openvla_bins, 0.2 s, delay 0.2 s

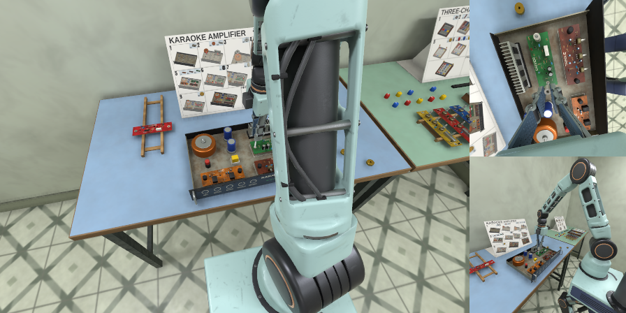R 74 -78 725, 0 59 81, 28 78 -56, 14. Base. Camera 644, 0 -59 -81

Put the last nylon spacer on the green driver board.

128 128 129 128 128 128 0 128 128 128
